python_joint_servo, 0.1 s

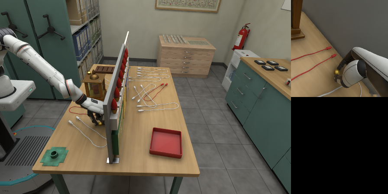R joints 24 43 79 30 36 -79, 773 -229 22, 2 -9 -100, 97 25 0, 8, tips 21 46 176, 22 88 178, 10 62 94, -14 58 84, -30 58 75. Torso joints 471. Base. Camera 993 -990 753, 5 82 -57, 100 -2 6
arm.servo_j([0.421, 0.754, 1.380, 0.518, 0.623, -1.374])
arm.gripper.move(0.008)
arm.move_thumb(0.021, 0.046, 0.176)
arm.move_index(0.022, 0.088, 0.178)
arm.move_middle(0.010, 0.062, 0.094)
arm.move_ring(-0.014, 0.058, 0.084)
arm.move_little(-0.030, 0.058, 0.075)
torso.move(0.471)
base.move(0.000, 0.000, 0.000)

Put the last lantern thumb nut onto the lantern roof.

arm.servo_j([0.404, 0.705, 1.398, 0.467, 0.638, -1.308])
arm.gripper.move(0.000)
arm.move_thumb(0.022, 0.057, 0.173)
arm.move_index(0.024, 0.077, 0.175)
arm.move_middle(0.009, 0.062, 0.091)
arm.move_ring(-0.015, 0.059, 0.081)
arm.move_little(-0.030, 0.059, 0.073)
